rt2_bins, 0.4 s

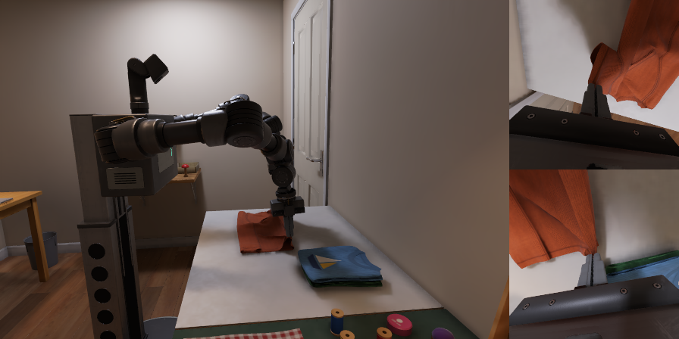R 585 -168 71, 9 1 -100, 100 4 9, 2. L 611 158 152, 15 1 -99, -99 -4 -15, 2. Base. Camera 435 -1091 468, 3 98 -18, 100 -4 -2

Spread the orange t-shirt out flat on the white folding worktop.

0 139 128 117 126 149 128 255 153 128 104 128 142 128 243 128 128 128
